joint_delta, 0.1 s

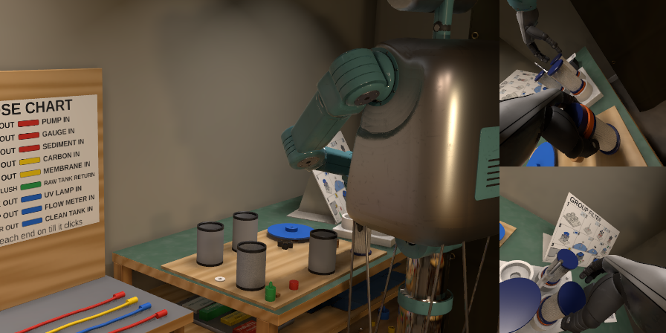R joints 25 59 -35 99 33 -60 48, 489 -408 200, 1 -1 -100, 97 -26 2, 74, tips 15 2 124, 24 91 126, 7 92 125. L joints 53 -6 -94 65 38 -41 27, 384 -168 99, 0 1 -100, -51 86 0, 46, tips 15 -17 124, 24 -78 125, 7 -78 125. Torso joints 488. Base. Camera -934 1183 658, 80 -56 -21, -57 -82 3

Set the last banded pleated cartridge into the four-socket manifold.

R500500500500500500500501t500500500i500501500m500500500 L517521526556517460522485t501483497i499509499m499510498 B500500500
